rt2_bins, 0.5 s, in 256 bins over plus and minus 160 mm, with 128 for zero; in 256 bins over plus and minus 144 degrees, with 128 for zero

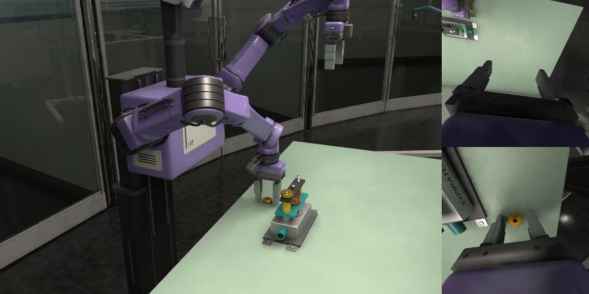R 362 -9 16, 0 0 -100, -100 -4 0, 46. L 475 242 393, 0 0 -100, 0 100 0, 94. Base. Camera 793 -1079 609, -45 82 -35, 88 47 -3

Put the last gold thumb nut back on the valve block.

0 128 128 129 128 128 128 192 128 128 128 128 128 128 0 128 128 128
